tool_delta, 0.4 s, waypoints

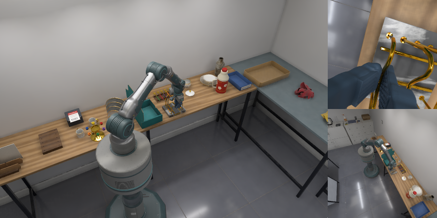R 95 1399 1537, -3 100 4, -45 -5 89, 4. Base. Camera 2283, -1 68 73, 100 1 0

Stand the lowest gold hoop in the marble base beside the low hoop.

R500500510500500500496 B500500500
